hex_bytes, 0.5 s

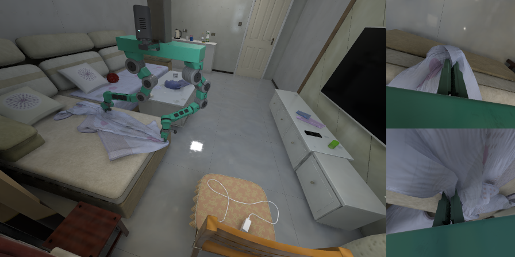R -871 882 1283, -41 90 14, -56 -13 -82, 4. L -172 892 892, -6 100 1, -19 0 -98, 3. Base. Camera 1334, 5 63 78, 100 -9 0

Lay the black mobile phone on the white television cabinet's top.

800800800800800800FCE6B67EBA3980789D7F1FFB800800800
